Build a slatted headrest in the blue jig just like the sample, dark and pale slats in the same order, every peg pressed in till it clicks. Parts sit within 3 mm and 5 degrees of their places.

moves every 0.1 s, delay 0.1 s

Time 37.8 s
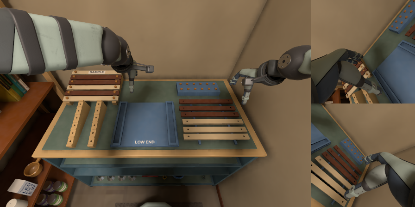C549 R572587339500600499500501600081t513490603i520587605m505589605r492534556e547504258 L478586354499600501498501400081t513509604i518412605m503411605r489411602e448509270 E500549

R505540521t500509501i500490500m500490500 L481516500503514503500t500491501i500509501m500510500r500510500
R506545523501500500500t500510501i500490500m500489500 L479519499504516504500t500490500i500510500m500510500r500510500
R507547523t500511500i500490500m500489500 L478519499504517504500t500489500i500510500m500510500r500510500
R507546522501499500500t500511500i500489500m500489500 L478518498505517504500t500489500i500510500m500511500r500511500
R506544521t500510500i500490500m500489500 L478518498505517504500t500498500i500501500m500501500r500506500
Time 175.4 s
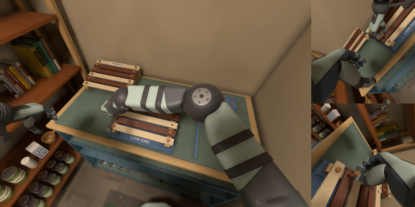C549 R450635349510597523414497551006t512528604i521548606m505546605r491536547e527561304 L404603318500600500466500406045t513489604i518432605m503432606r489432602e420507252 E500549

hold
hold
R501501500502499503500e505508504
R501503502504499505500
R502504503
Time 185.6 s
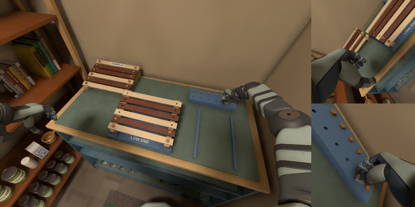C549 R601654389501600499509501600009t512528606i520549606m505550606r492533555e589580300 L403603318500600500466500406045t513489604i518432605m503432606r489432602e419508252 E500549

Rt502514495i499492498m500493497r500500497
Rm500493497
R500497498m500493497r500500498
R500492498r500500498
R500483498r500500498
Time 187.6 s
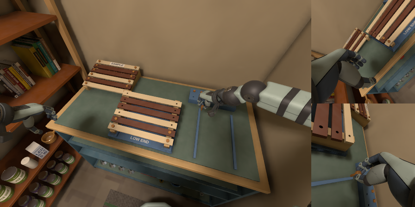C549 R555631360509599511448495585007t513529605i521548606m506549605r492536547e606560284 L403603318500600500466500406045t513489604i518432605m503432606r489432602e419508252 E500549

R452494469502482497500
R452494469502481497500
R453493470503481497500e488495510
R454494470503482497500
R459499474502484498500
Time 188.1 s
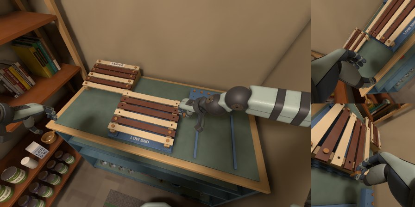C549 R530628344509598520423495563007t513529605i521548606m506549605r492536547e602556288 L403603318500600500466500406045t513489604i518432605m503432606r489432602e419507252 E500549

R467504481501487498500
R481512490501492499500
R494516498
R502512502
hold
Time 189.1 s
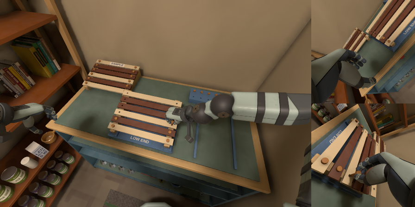C549 R519633339508597523414495550007t514529605i521548605m506549605r492536546e595557294 L403603318500600500466500406045t513489604i518432605m503432606r489432602e419508252 E500549

R501505501
R501504502
R500502502
R500502500
hold
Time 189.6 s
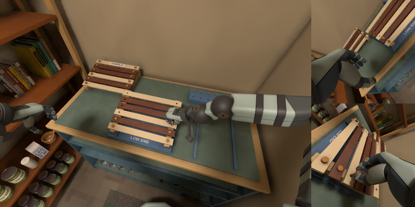C549 R519636340506597522413494549007t514529605i521548605m506549605r492537547e596559294 L403603318500600500466500406045t513489604i518432605m503432606r489432602e419508252 E500549

R500500499t501513495
hold
hold
hold
hold
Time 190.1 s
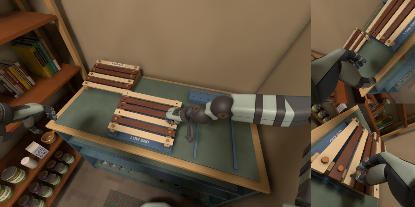C549 R519636340506597522413494549007t514529604i521548605m506549605r492537547e596559294 L403603318500600500466500406045t513489604i518432605m503432606r489432602e419508252 E500549

hold
R501500499
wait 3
R500502500
R501504500
R501505500t500512496
R501505500
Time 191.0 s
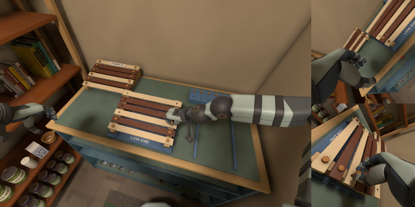C549 R519637340506597522413494549007t514529604i521548605m506549605r492537547e596560294 L403603318500600500466500406045t513489604i518432605m503432606r489432602e419508252 E500549

R501506501
R501507501
R502509501
R502510501
R502508500
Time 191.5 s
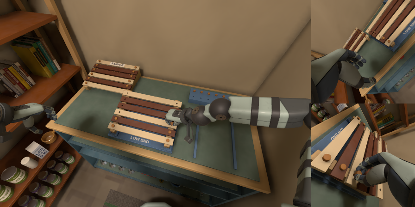C549 R519640341505597523413493549006t513529604i521547605m506549605r492537547e596562295 L403603318500600500466500406045t513489604i518432605m503432606r489432602e419508253 E500549

R502507500
hold
hold
R502501499t501510497i498496498m500496498
R501496498t500503499i499498499m500499499e501499499
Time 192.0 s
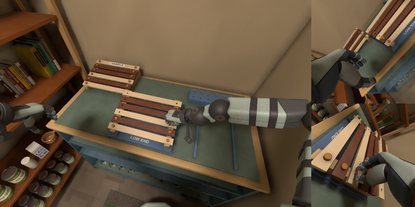C549 R519641342505597523413493549006t513529604i521547605m506548605r492537547e595563296 L403603318500600500466500406045t513489604i518432605m503432606r489432602e419508253 E500549

R500491497t500499500i501500500m500500499e501499499
R498486497i501500500m500500499
R493487500t500499500m500501500
R490493504t500498500i499504500m500503501r500499502
R491500506t500495500i499507500m500506501r500499504
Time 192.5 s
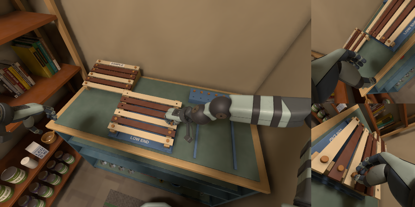C549 R518637341506597522413494549008t513528604i521548605m506549604r492537547e595561295 L403603318500600500466500406045t513489604i518432605m503432606r489432602e419508252 E500549

R495505504t500496500r500499504
R499509502r500499505
R501509501i500502500r500499504
R503511501r500499504
R503512502
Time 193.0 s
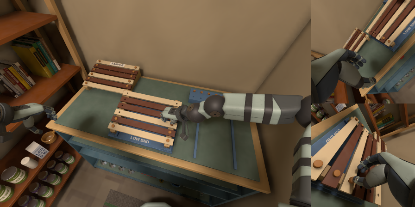C549 R515639344505597522413493549019t513523604i520555605m506555605r492535553e592562298 L403603318500600500466500406045t513489604i518432605m503432606r489432602e419508253 E500549

R502510502
hold
hold
R503498499500501500500t499498500i500502500m500502500
R506489498500502500500t499497500
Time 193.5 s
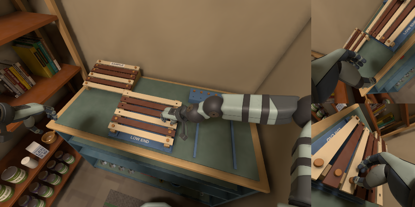C549 R515640345506597522413494549020t513523604i520555605m506555605r492534555e591562299 L403603318500600500466500406045t513489604i518432605m503432606r489432602e419508254 E500549

R520483504499507502500
R537482511498512502500t500499500
R548490516498515502500e525501481
R551497520498516503500
R552503523498517503500
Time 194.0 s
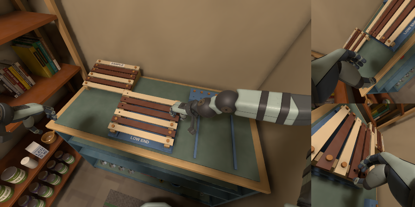C549 R528634348507598519422494562024t512520604i520557605m506557605r492534555e599559291 L403603318500600500466500406045t513489604i518432605m503432606r489432602e419508252 E500549

R552504523497517502500
R551504522497517502500
R551505522498517502500
R551506521498517502500
R551507521498517502500e504510498
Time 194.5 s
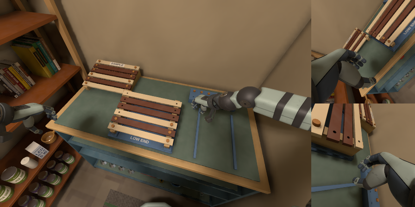C549 R555636360507599512445494583024t512520604i520557605m506557605r492534555e607562285 L403603318500600500466500406045t513489604i518432605m503432606r489432602e419508252 E500549

R550507522498517502500
R551507522498517503500
R550506522498517503500
R550506521498517502500
R550505521497517502500
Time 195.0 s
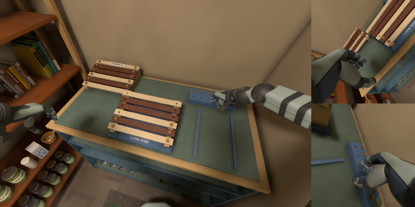C549 R581640372505600505473496596024t512520604i520557605m506557605r492534555e607566285 L403603318500600500466500406045t513489604i518432605m503432606r489432602e419508252 E500549

R550505521497516502500
R550505521498516502500
R546507520499516502500
R534513514499512501500
R520520508499507500500
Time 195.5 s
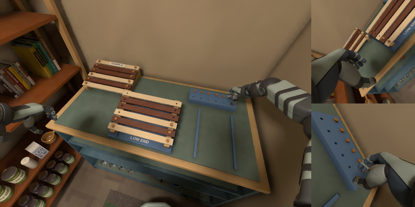C549 R607644383501600499503501600024t512520604i520557605m506557605r492534555e599571293 L403602318500600500466500406045t513489604i518432605m503432606r489432602e419508252 E500549

R509522503
R503520500
R500512498
hold
hold
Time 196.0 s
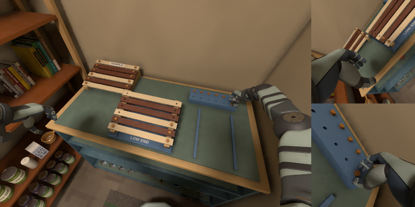C549 R612654385501600498509502600024t512520604i520557605m506557605r492534555e592581298 L403603317500600500466500406045t513489604i518432605m503432606r489432602e419507252 E500549

hold
hold
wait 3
R499500498500501501500t500503500i500498500m500497500
R499502499t500505500i500496500m500495500
hold
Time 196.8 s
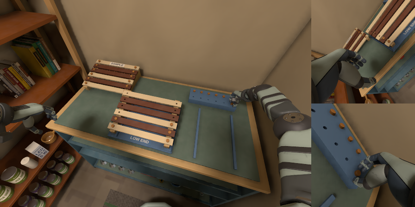C549 R612654385500600498510502600022t512522604i520556605m506556605r492534555e592581298 L403602318500600500466500406045t513489604i518432605m503432606r489432602e419507252 E500549

R499501498t500504500i500496500m500495500
Rt500504500i500496500m500495500
Rt501504500i500496500m500495500
Rt501505500i500496500m500495500
Rt500505500i500496500m500499500
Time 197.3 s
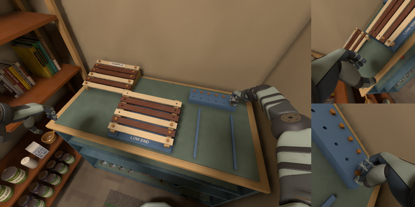C549 R612654386500600498510502599011t512526605i520550605m506548605r492534555e591582299 L403603318500600500466500406045t513489604i518432605m503432606r489432602e419508253 E500549

Rt500501500m500501500
Rt501506498i499499499m499498499
Rt501510496i498497498m499494497r500500498
Rt502514495i498495498m499493497
Ri499494498r500500498
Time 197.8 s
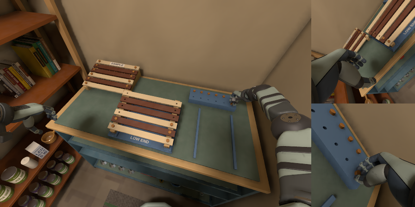C549 R612654386500600498510502600007t513528604i520550605m505547605r492534554e591582299 L403603318500600500466500406045t513489604i518432605m503432606r489432602e419508252 E500549

R499497498r500500498
R499491498t501511497r500500498
R499483498r500500498
R499476498t500509497m500496498r500500498
R499471498m500497499r500500498
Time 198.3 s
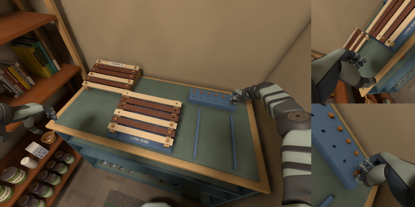C549 R612650385500600498510502600006t513529604i520550605m505546604r492534551e592579297 L403602317500600500466500406045t513489604i518432605m503432606r489432602e419507252 E500549

R497469498501499500500r500500498
R486470496501497500500r500500498e511481492
R471473493501494499500e512482490
R458477491501492498500
R450482490501490498500t501510497i498493498m500496498r500501499
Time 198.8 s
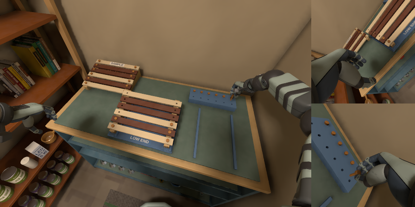C549 R604636384501600500504500600006t512529604i520550605m505546605r492534548e598568293 L403602318500600500466500406045t513489604i518432605m503432606r489432602e419508252 E500549

R447486489501489499500
R446487490501489499500
R447488490502490498500r500501499
R446488490502489498500
R446489489501489498500
